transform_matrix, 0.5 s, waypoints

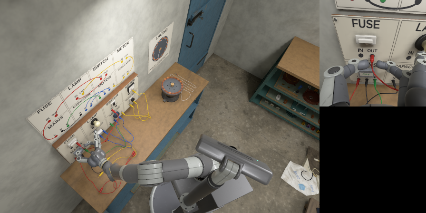R 474 617 1103, 85 51 -16, 51 -86 0, 17, tips 0 -22 158, 30 118 163, 0 19 160, -30 117 163. Base. Camera -119 443 2381, 47 -26 -85, -38 -92 7
matrix: 0.133 0.514 0.847 0.474 0.081 -0.858 0.508 0.617 0.988 0.001 -0.156 1.103; gripper: 0.017; thumb: 0.000 -0.022 0.158; index: 0.030 0.118 0.163; middle: 0.000 0.019 0.160; ring: -0.030 0.117 0.163
base: 0.000 0.000 0.000

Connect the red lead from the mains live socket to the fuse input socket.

matrix: 0.144 0.712 0.688 0.378 0.179 -0.702 0.689 0.571 0.973 0.024 -0.228 1.123; gripper: 0.018; thumb: 0.000 -0.021 0.158; index: 0.030 0.125 0.157; ring: -0.030 0.124 0.157
